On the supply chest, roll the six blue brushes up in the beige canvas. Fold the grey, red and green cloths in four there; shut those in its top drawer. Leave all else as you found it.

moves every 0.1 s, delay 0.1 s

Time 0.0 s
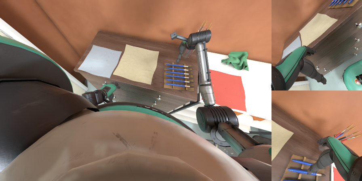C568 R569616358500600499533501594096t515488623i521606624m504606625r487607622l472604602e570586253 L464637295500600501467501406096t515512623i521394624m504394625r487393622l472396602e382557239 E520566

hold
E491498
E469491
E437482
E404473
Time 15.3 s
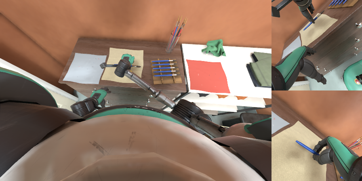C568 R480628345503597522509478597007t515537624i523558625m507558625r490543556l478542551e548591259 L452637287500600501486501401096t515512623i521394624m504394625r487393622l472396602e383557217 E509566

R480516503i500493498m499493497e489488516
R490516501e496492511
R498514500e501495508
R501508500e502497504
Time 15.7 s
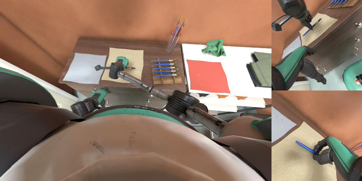C568 R473634346503597522510478597006t515537624i524558626m506558625r490543556l478542551e543585267 L452637287500600501486501401096t515512623i521394624m504394625r487393622l472396602e383557216 E509566

hold
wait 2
R501500500
R503500500e505499503
R504500500e506497505
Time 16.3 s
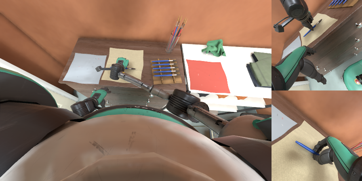C568 R473636346502598522510478597006t515537624i524558626m506558625r490543556l478542551e543584268 L452637287500600501486501401096t515512623i521394624m504394625r487393622l472396602e383557216 E509566

Re505497506
R501500500
R501502500e502497505
R500502499e502495506
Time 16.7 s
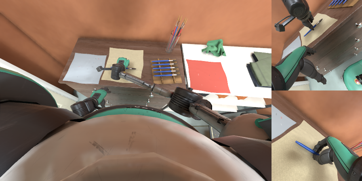C568 R474636346502597522510478597006t515537624i524558626m506558625r490543556l478542551e545583270 L452637287500600501486501401096t515512623i521394624m504394625r487393622l472396602e383557216 E509566

R500503500e501496505
R500503500e501498503
R501500500e500501498
hold
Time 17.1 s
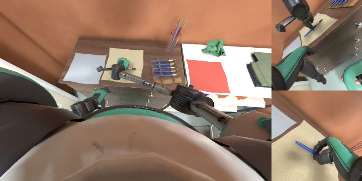C568 R474637346502597522510478597006t514537624i524558626m506559626r490543556l478542551e546582272 L452637287500600501486501401096t515512623i521394624m504394625r487393622l472396602e383557217 E509566

R500500500
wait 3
Rt502512496r500500501l500500501
Rt501505498i499498499m500498498r500500503l501498502
Rt500497500i499503500m500503500r500498508l501497505
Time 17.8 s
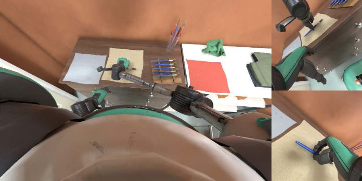C568 R474637346502598522510478597006t515537624i524558626m506558626r490543556l478542551e546582271 L452637287500600501486501401096t515512623i521394624m504394625r487393622l472396602e383557216 E509566

Rt500494500i500504500m500504500r500499506l501498507
Rt500494501i500504500m500504500r500499503
Rt500494501m500502500r500500502
Rt500494501r500500502l500500502
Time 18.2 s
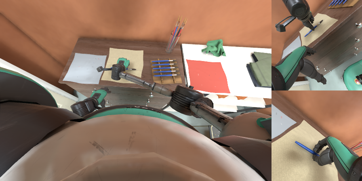C568 R474637346502597522510478597013t515534624i524562626m506562625r490541563l479539558e546582271 L452637287500600501486501401096t515512623i521394624m504394625r487393622l472396602e383557216 E509566

Rr500500502
Rt500495501
Rt500495501r500499501
hold
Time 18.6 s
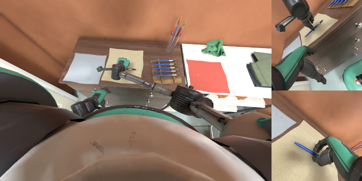C568 R474637346502598522510478597016t515532624i524563626m506563625r490541565l478539560e546582271 L452637287500600501486501401096t515512623i521394624m504394625r487393622l472396602e383557217 E509566

hold
R500491500e504496506
R502481499e509493510
R510476498t501500500e516498505
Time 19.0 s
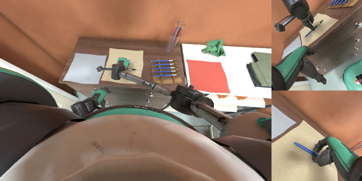C568 R474635346502598522510478597019t515529625i524563626m506563625r490540566l478539560e547581272 L452637287500600501486501401096t515512623i521394624m504394625r487393622l472396602e383557217 E509566

R521477497t500503500
R533483495
R541488494500499500500
R543493493500498500500
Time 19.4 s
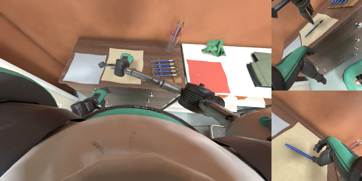C568 R483626345502597522510478597018t515530625i524563626m506563625r490540566l478539560e557581273 L452637287500600501486501401096t515512623i521394624m504394625r487393622l472396602e383557216 E509566

R542496492500497500500e544498490
R541498491499496500500e544495488
R542498491499496500500e542493485
R543498491500497500500e541491483
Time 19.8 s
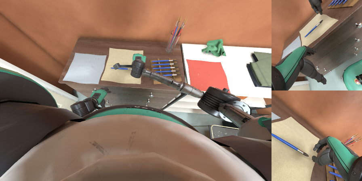C568 R501623341501598522505478597018t515531625i524563626m506563625r490540566l478539560e577581268 L452637287500600501486501401096t515512623i521394624m504394625r487393622l472396602e383557216 E509566

R543499490500497500500
R543499490500497500500
R543499490499496500500
R542499490499496499500
